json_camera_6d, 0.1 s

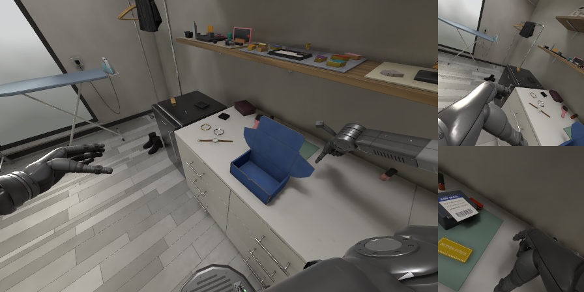R 493 43 690, -9 65 75, 78 -42 46, 72, tips 15 -12 123, 15 105 124, 6 44 75, -10 40 66, -21 39 60. L -322 34 406, 68 -2 73, 64 50 -58, 96, tips 15 12 123, 21 -106 124, 4 -106 125, -13 -107 122, -28 -104 102. Base. Head -19 41. Camera 1413, 0 -74 -68
{"right": {"position": [0.493, 0.043, 0.690], "rotation": [-0.618, -0.629, 0.472, 0.781, -0.422, 0.461], "gripper": 0.072, "thumb": [0.015, -0.012, 0.123], "index": [0.015, 0.105, 0.124], "middle": [0.006, 0.044, 0.075], "ring": [-0.010, 0.040, 0.066], "little": [-0.021, 0.039, 0.060]}, "left": {"position": [-0.322, 0.034, 0.406], "rotation": [0.352, -0.866, -0.355, 0.640, 0.499, -0.584], "gripper": 0.096, "thumb": [0.015, 0.012, 0.123], "index": [0.021, -0.106, 0.124], "middle": [0.004, -0.106, 0.125], "ring": [-0.013, -0.107, 0.122], "little": [-0.028, -0.104, 0.102]}, "base": [0.000, 0.000, 0.000], "head": [-0.323, 0.721]}

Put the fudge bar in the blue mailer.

{"right": {"position": [0.492, 0.043, 0.690], "rotation": [-0.618, -0.629, 0.471, 0.781, -0.423, 0.460], "gripper": 0.072, "thumb": [0.015, -0.012, 0.123], "index": [0.015, 0.106, 0.124], "middle": [0.006, 0.044, 0.075], "ring": [-0.010, 0.040, 0.066], "little": [-0.021, 0.039, 0.060]}, "left": {"position": [-0.324, 0.034, 0.406], "rotation": [0.351, -0.867, -0.354, 0.639, 0.498, -0.586], "gripper": 0.096, "thumb": [0.015, 0.012, 0.123], "index": [0.021, -0.106, 0.124], "middle": [0.004, -0.106, 0.125], "ring": [-0.013, -0.107, 0.122], "little": [-0.028, -0.104, 0.102]}, "base": [-0.006, -0.019, 0.046], "head": [-0.323, 0.721]}
